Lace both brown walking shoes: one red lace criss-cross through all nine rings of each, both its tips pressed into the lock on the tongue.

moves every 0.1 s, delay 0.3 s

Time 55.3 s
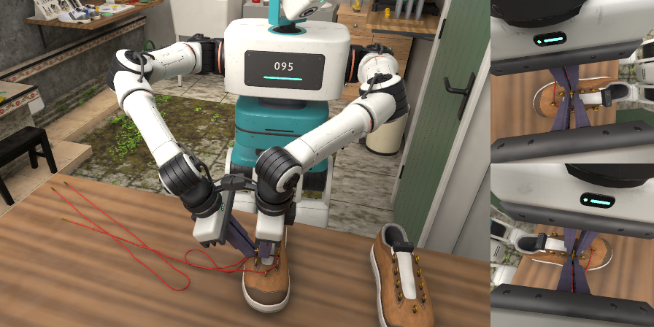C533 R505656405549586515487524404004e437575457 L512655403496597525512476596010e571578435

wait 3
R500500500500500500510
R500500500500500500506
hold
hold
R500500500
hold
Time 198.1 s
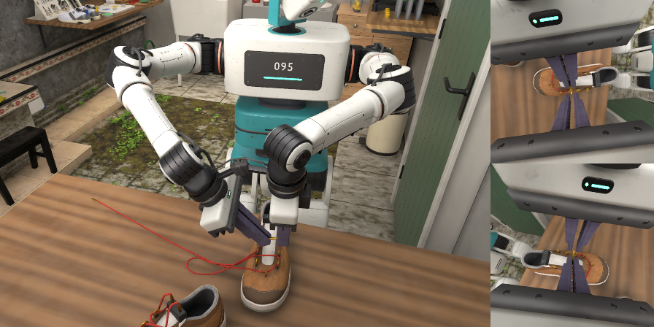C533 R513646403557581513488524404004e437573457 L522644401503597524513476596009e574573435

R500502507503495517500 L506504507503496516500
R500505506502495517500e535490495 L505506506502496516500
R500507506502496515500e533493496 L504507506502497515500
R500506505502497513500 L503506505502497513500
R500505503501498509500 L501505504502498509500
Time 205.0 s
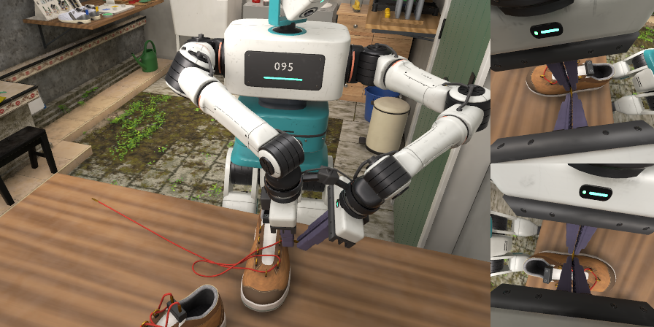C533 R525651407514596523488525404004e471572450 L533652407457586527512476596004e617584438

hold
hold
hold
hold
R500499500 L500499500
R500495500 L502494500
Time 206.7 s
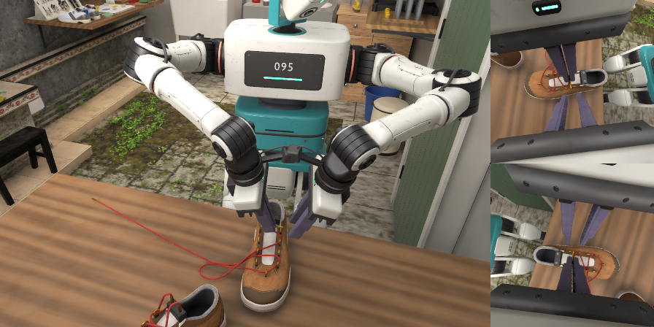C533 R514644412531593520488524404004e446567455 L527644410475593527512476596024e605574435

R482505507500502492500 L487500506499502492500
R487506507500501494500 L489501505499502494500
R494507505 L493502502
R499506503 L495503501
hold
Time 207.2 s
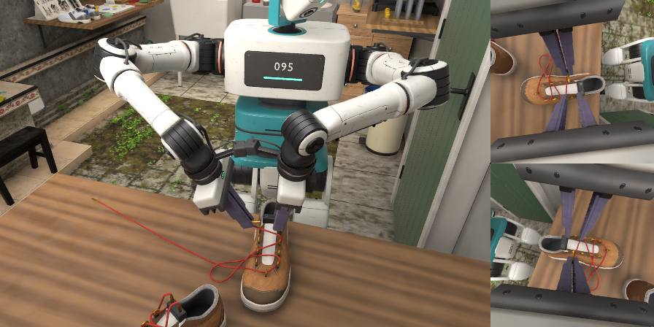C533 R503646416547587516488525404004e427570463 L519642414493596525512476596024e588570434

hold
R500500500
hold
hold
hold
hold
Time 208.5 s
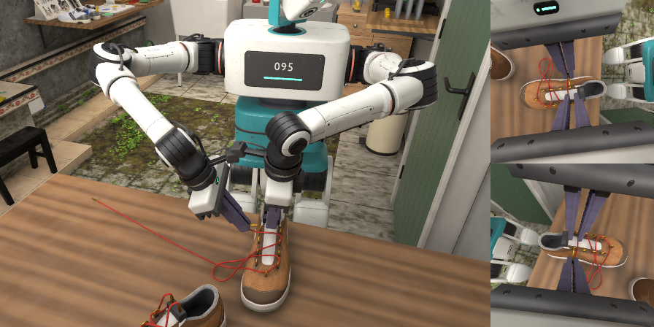C533 R502650417549586516487525404004e424573464 L516644415496597525512476596010e584570434

R507500499 L498507501
R508500499500500500500 L498509501
R508499498 L498509501
R506499498 L498507501
R504500499 L499505501
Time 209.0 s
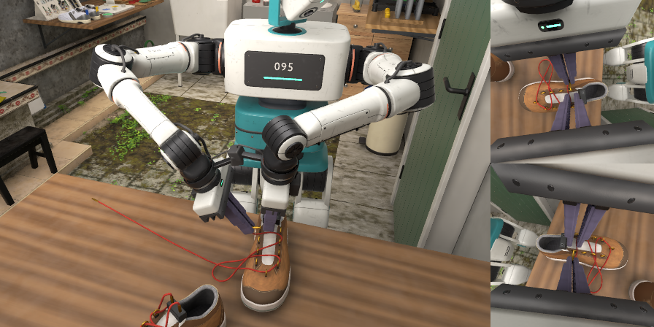C533 R505651417549586515487524404004e425574464 L515646415496597525512476596010e583572434

R502500500
L500501500
L500500499500500500490
hold
hold
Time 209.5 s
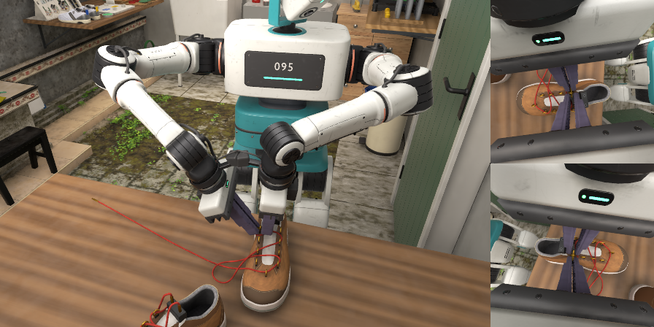C533 R507651416549586515487525404004e427574462 L514649415496597525513476596010e582573434

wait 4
R501500500
hold
hold
R501500500500500500510
R501500500500500500506
hold
hold
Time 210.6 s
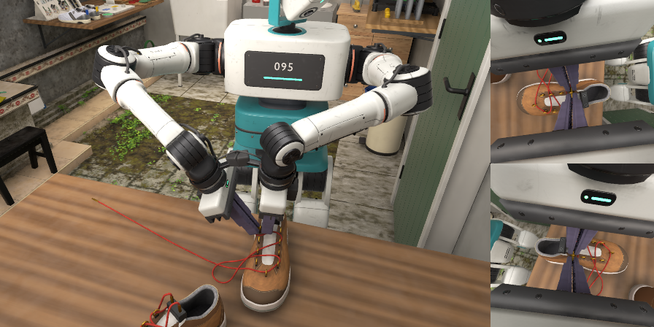C533 R507651416549586515487524404004e427574462 L514649415496597525513476596004e582573434

R499499500500500498500 L501500500499501499500
R499495499499501495500 L502499500499501497500
R499493498499502492500 L504498499499502494500
R500491498499503487500 L506497498499502490500
R502489497498504485500e480512514 L507496498499503488500
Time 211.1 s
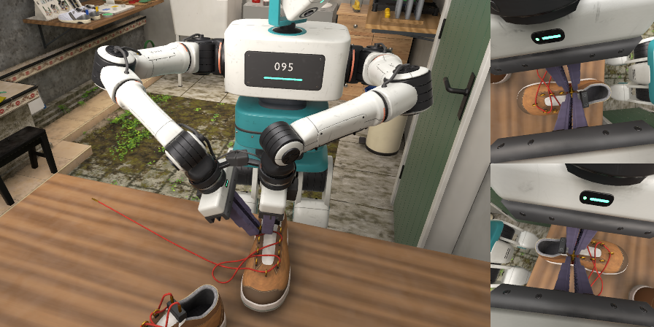C533 R507651416551585515487524404010e427574462 L514649415497597524513476596004e582573434

R504488497498504484500e483514512 L506495499498503487500
R506488497498503484500 L507495499
R506491497498504485500 L507496498500500501500
R506494497497504485500 L508497497502498508500
R506496498497503484500 L507497498502497512500
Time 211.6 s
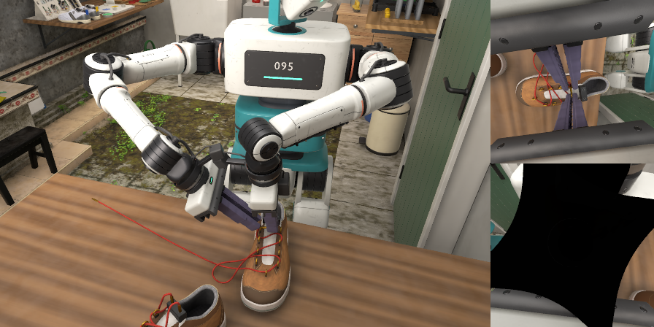C533 R508645415571570509487525404010e418580468 L517647414516596522513476596004e572571436

R509500498498503488500 L504497499502496515500
R515503498 L503496499503495517500
R516504499500500498500 L503496499503496514500
R510506500 L501498499501498507500
R503506501 L499500500500500502500
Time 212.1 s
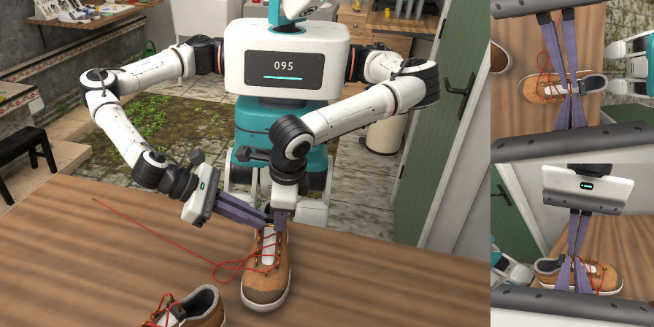C533 R512643414586550501487524404010e413591473 L521645413497597524513476596004e585570434

R500504501
R500502501
hold
hold
R500500500500500500491
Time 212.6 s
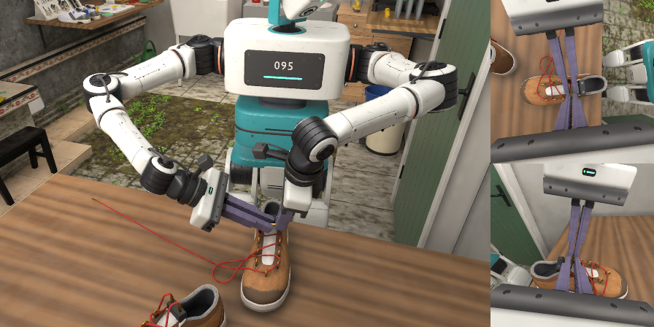C533 R516645414587549502488524404010e415593472 L521645413487596526513476596004e594572434

hold
hold
hold
hold
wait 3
L500500500500500500510
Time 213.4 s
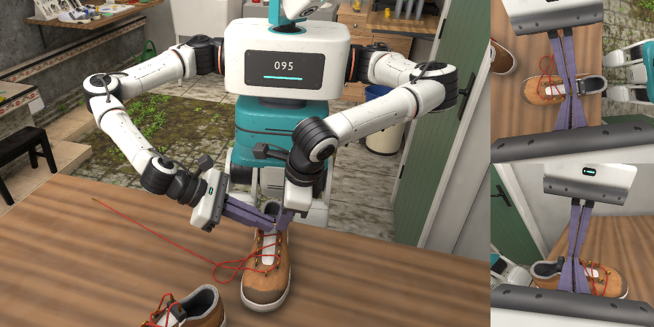C533 R516645414587549502488524404004e415594472 L521645413487596526513476596004e594572434

L500500500500500500506
hold
hold
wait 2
R500498500 L502496499
R500495501 L507490498
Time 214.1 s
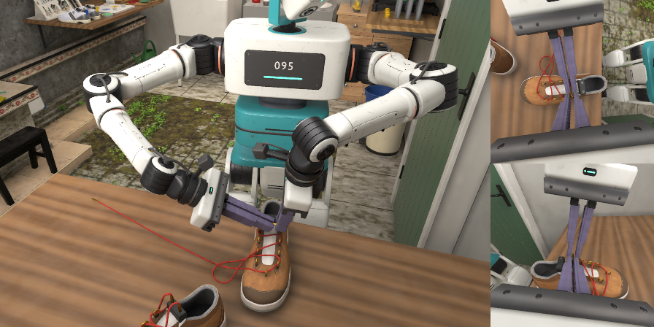C533 R516645414587550502488524404004e415593472 L521645413487596526513476596009e594572434

R499487502 L515486492497500500500
R499478502 L522486483494500500500
R498470503 L526488475491500500515
R497465505 L528491471490500500500
R496460506e494476506 L527493471490500500500e512496502
R496458505 L524494474490501500500e517495506
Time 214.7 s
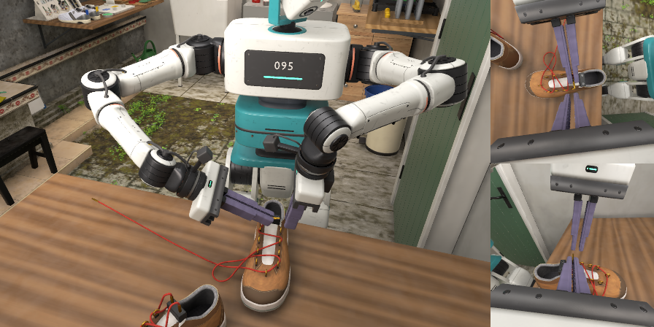C533 R516640415587550501488524404004e413591473 L527640409487597521513480597009e599568435

R495457505 L518495479492501500500
R495456505 L512496486495500500500
R495457504 L507499492497500500500
R495457502
R496457500
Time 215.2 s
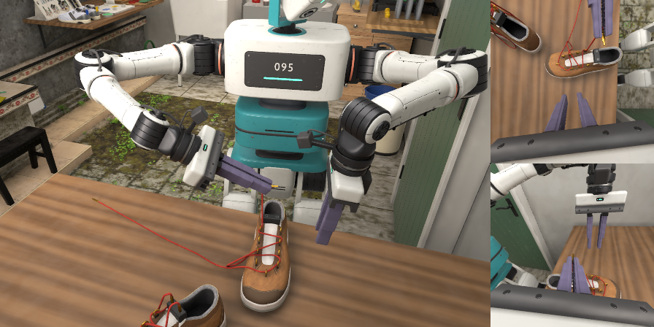C533 R514619417587550501488524404004e410579476 L540636395487599505514497599024e609565438

R497457499
R497457498e505481500
R498456498e507479499
R498459498
R498464498
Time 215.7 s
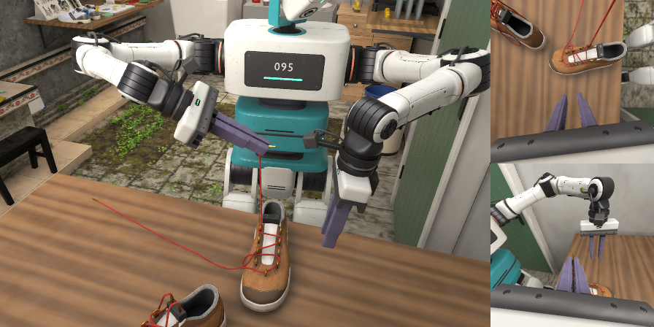C533 R511596418587550501488524404004e410571478 L542635393486599502514500599024e610565439

R498471498
R499481499
R495494500500500500500
R488508501500499501500
R473523503499499503500
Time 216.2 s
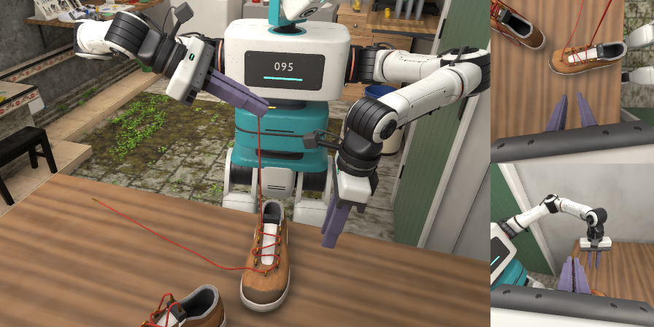C533 R510576417587550502488524404004e414562478 L542635393487599502514500599024e610565439

R456535506498498505500
R444541510497496506500e478516523
R439543513497495507500e480514524
R442544513496494509500e484513521
R449546511495493512500e489511516
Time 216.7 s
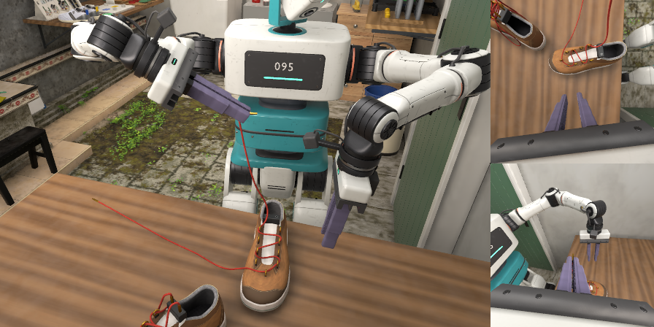C533 R499582418585553502489522403004e409566482 L542635393486599502514500599024e610565439

R460549508494491515500e494507509
R471551505492489519500e498504503
R487550502490487522500e503498495 L500500500
R504545497488486525500
R520535494488485526500
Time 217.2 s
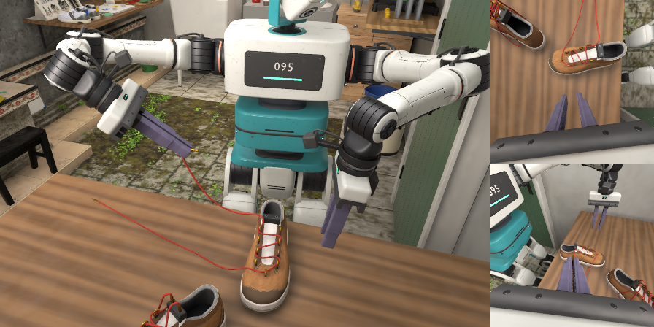C533 R470607424574568505497511401004e401572492 L542635393486599502514500599024e610565439

R533526492488486525500
R544517490488486524500
R553510489488486523500e548472458
R554506490488486523500e559469460
R550505493488486523500
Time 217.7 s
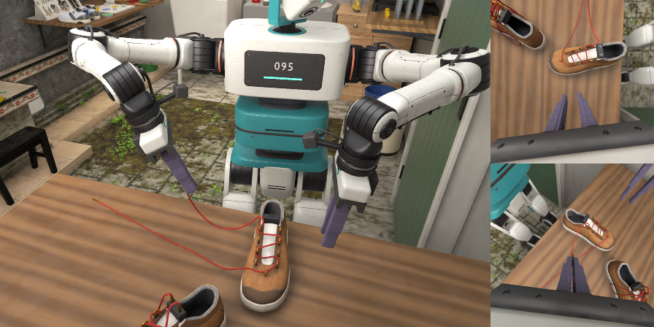C533 R474629422535593503523494403004e408568482 L542635393487599502514500599024e610565439

R542505496487486523500
R534505499487485524500
R526506502488485524500
R520507504488486523500
R515507505490488519500
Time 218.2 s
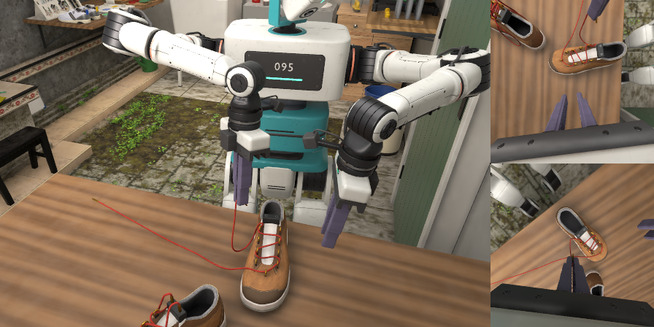C533 R501633418493599484551490415004e440553463 L542635393487599502514500599024e610565439

R511507505493491515500
R508507504496494509500
R505506503498498504500
R502504502
R501502501
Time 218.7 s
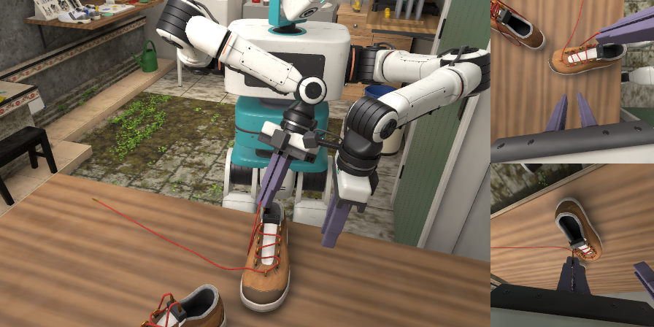C533 R511637420463584461572499431004e469548459 L542635393487599502514500599024e610565439

hold
hold
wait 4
R499503501498500501500
R499505501497500503500
R500506501
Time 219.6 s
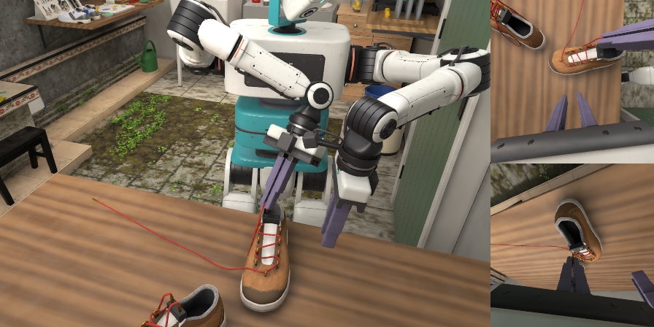C533 R513638421461582458574501432004e473549459 L542635393487599502514500599024e610565439

R500505500
R500505500
R500506500500500500500
R500508500
R500509500
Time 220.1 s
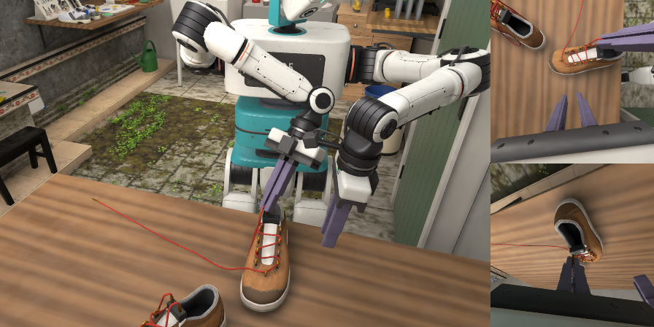C533 R513640421458580456573501432004e475550458 L542635393487599502514500599024e610565439

R500509500
R500509500
R500506500
hold
hold
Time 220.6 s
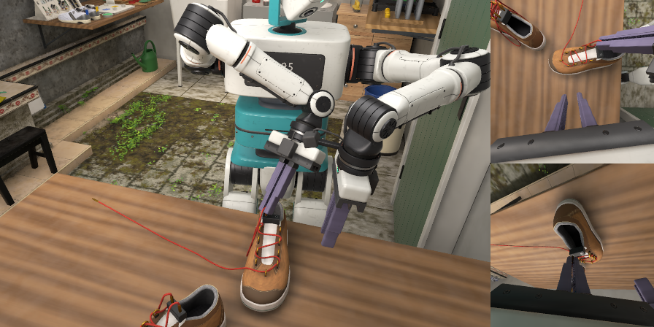C533 R513642421458579456573501432004e476551458 L542635393487599502514500599024e610565439

R500504500
R500502500
R500500500
R500498500
hold
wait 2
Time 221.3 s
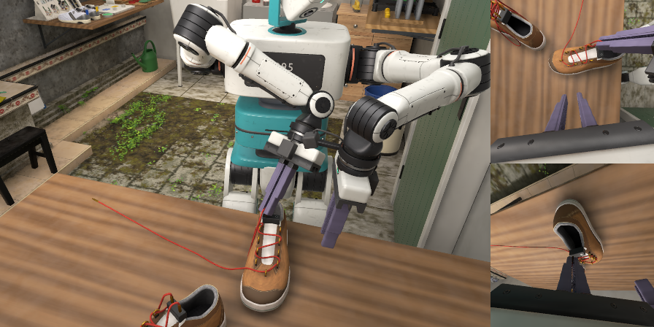C533 R513643421458580456573501432004e476551458 L542635393487599502514500599024e610565439

hold
hold
R500500500
R500501500500500500510
R500501500500500500506
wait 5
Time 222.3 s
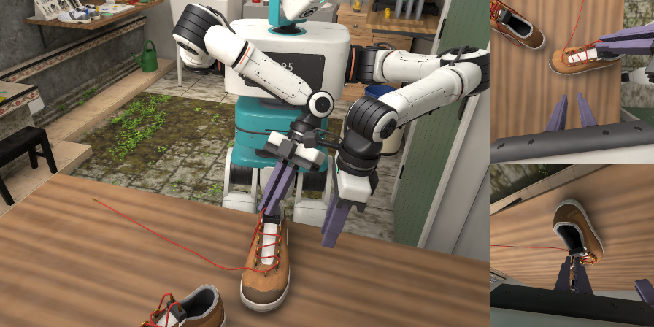C533 R513643421459580456573501432014e476551458 L542635393487599502514500599024e610565439

hold
R500499501
R503495503
R505489506
R507482507
R507476507e504485508
R505475505
R501477502500501500500
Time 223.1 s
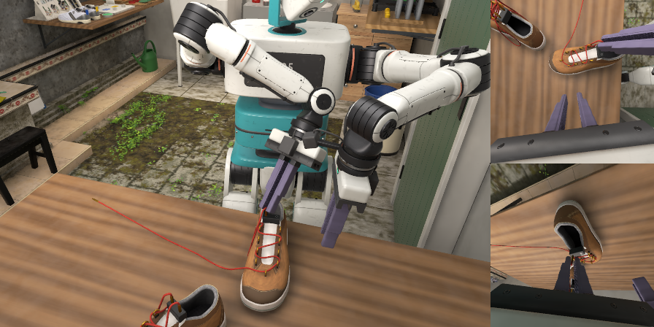C533 R514640423459580456573501432010e476550458 L542635393487599502514500599024e610565439

R495483502500506500500
R489489504501513499500
R480491507502523498500
R471491510503533496500
R464493513502540495500
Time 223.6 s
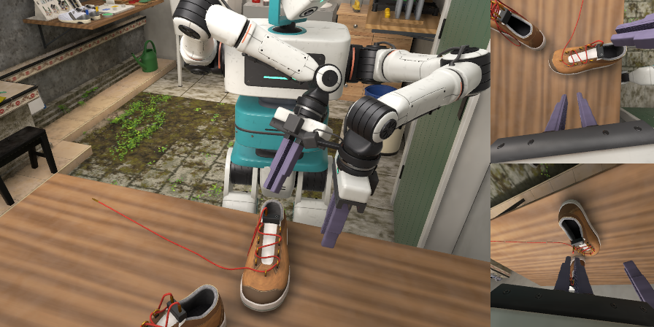C533 R515629425457580458571501430010e476544462 L542635393487599502514500599024e610565439

R461495515502543494500
R461497515501545494500
R461498515500545494511e464500505
R461499515498544494500e459498509
R461500515497544495500e454499513
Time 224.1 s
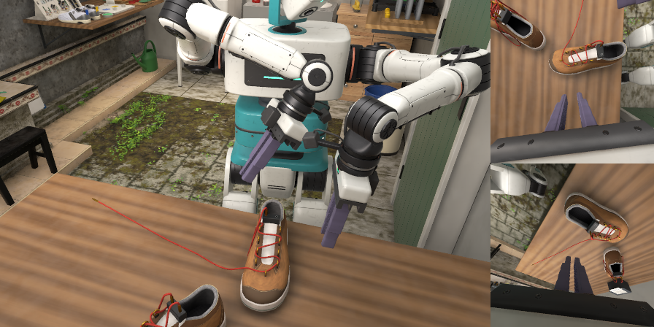C533 R499624431448585492516500401010e467544461 L542635393486599502514500599024e610565439

R461502515497545495500e451500517
R461502515496545495500e449500523
R461502515495545496500e449500529
R461504515495544497500e451502535
R462505515494544498500e448512538
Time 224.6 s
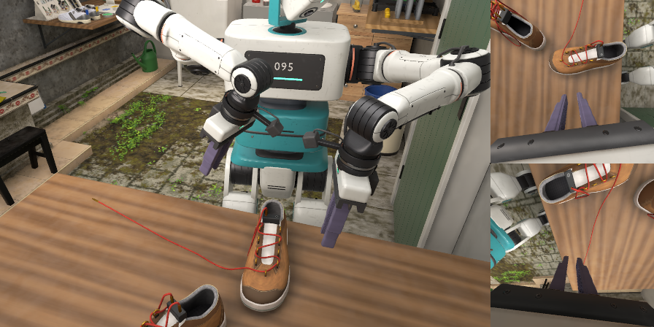C533 R478624439468591527437500423021e443544467 L542635393486599502514500599024e610565439

R462505515494544500500e446523542
R461506514494544501500e449530545
R460507514494545501500e455533549
R461509515495545502500e462536551
R461511515495544504500e471537550
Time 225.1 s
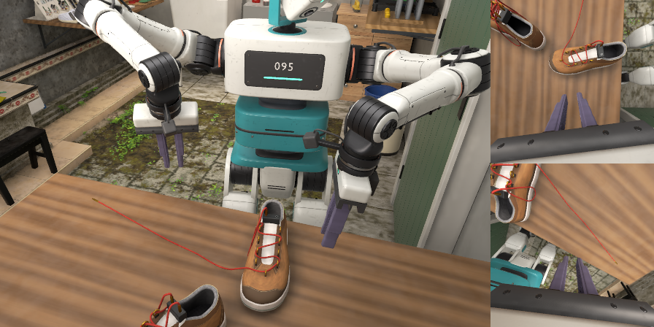C533 R457626447499595530400500496021e414549486 L542635393486599502514500599024e610565439

R461512515496544505500e478537550
R461513515496545505500e485537547
R461515515497545506500e490538544
R460518515499545507500
R460522514500544507500
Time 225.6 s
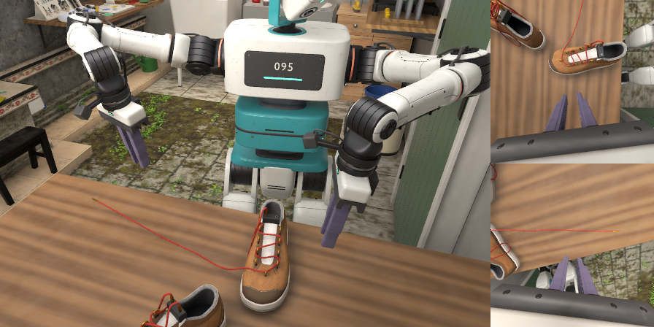C533 R435632455514598513431501572021e394569514 L542635393486599502514500599024e610565439

R461526515501544507500
R462534515501543507500
R465540513502540506500
R475541510502529505500
R484537506501518503500
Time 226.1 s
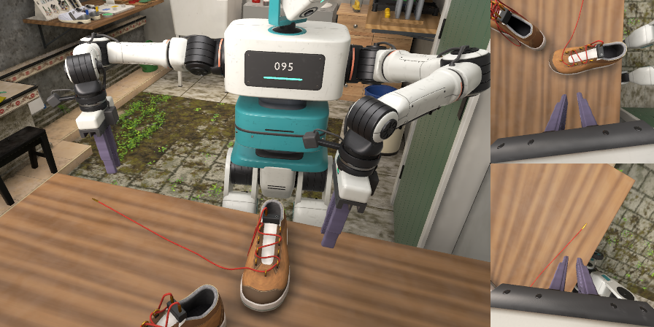C533 R414643463508600499509500600021e392588535 L542635393486599502514500599024e610565439

R492527503501509502500
R496517502500504501500
R499507500500502501500
R500502500
hold
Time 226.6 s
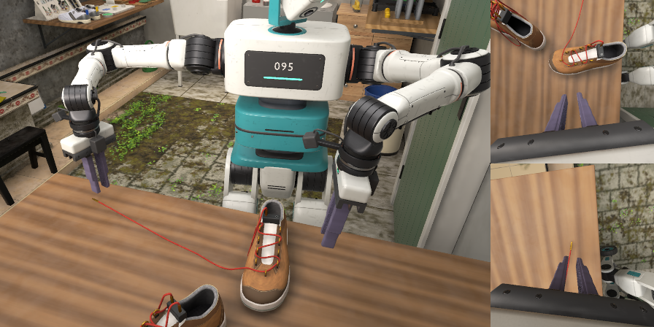C533 R402662467501600500554500584021e393593542 L542635393487599502514500599024e610565439

R500500500
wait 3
R496504500500499500496
R493509500500498500500e499495501
R492514501500497500500
R494516501
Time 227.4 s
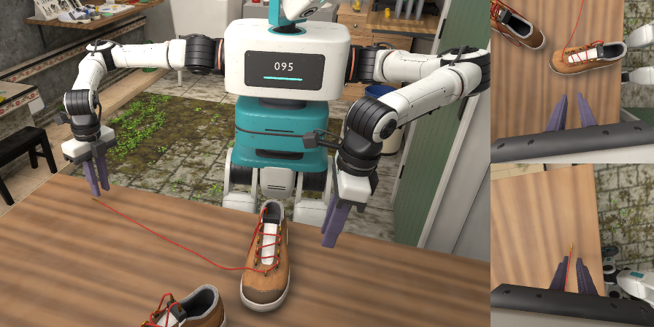C533 R401664467500600500555500583021e393592542 L542635393487599502514500599024e610565439

R496515500
R499513500
R500510500
R500506500
hold
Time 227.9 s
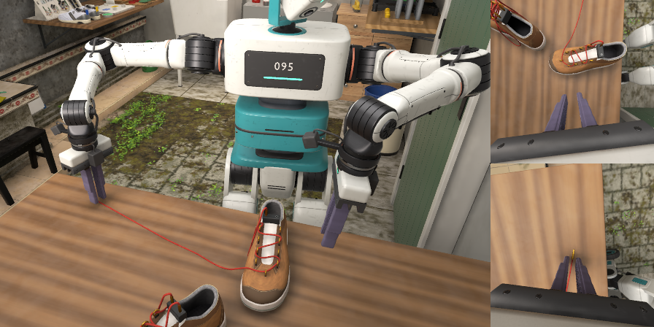C533 R398672468500600500553500585017e393591541 L542635393487599502514500599024e610565439

hold
R500501500500499500490
hold
R500501500500500500500
hold
hold
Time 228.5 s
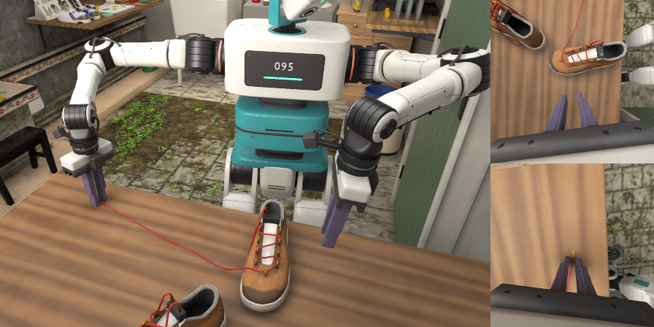C533 R398674468500600500552500585017e393591541 L542635393487599502514500599024e610565439

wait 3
R501493499500499500500 L495501501
R503483498500497500500 L489503502502500500500
R509469494500491501500 L480505503504500499500
R515458489500485502500 L472508504505500499500
R524454483500475503500 L466511505505500499500
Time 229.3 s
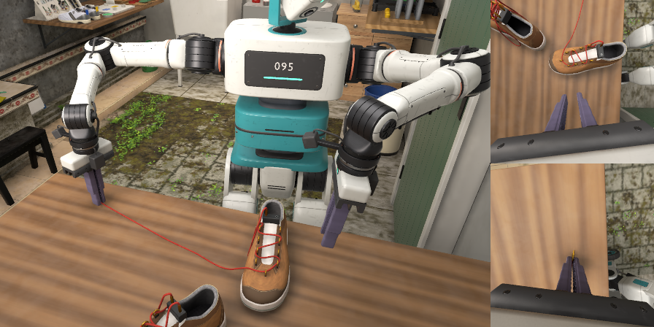C533 R398673468500600500552500586005e393591541 L541636393487599502514500599024e609565438

R533458478500466504500 L464514506506500498500
R539465473499461505500 L465516506506500498500
R542473472498459505500 L468518505505500499500
R543479472497458504500 L476519504504500500500
R542484472496457503500 L484519502502500500500
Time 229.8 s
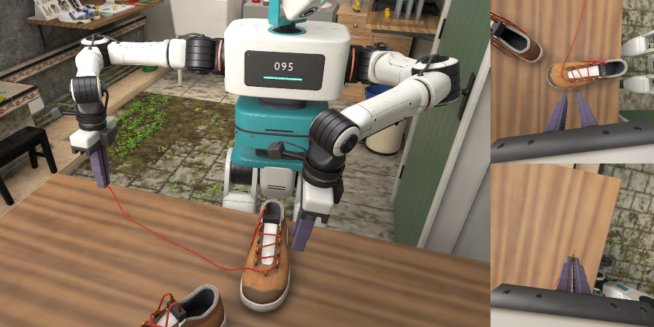C533 R409652460495600498517502599005e392587534 L526640396489599512513490599024e592569434

R542488472496457502500e505482470 L492514501501500500500
R543490471496458502500 L496509500
R542492471495458501500
R542496472494457500500 L500502499
R542498472494457499500
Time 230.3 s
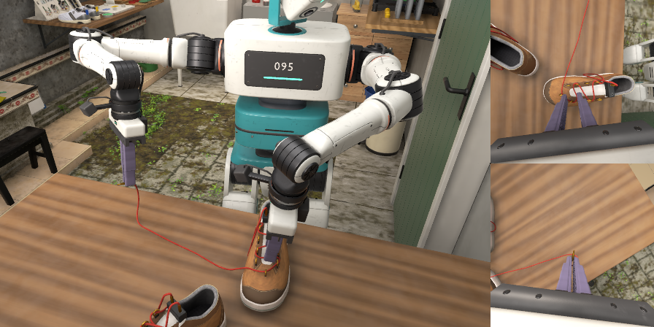C533 R432641445493599488440506580005e393577515 L515650397490598519513483598024e578577434

R542499472494458498500e510494475 L500500500
R542501471494458497500e512494474
R541503471495457497500e513500471
R541505471495457496500e515504469
R542506471496458495500
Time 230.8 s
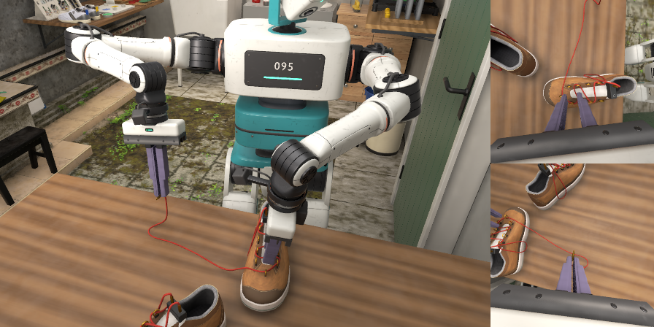C533 R455639430507597477401510512005e398571499 L514651397490598519514483598024e577577434

R542509471496458495500
R541512471497457495500
R540516471498458494500
R538520473498461494500
R531524479499468495500
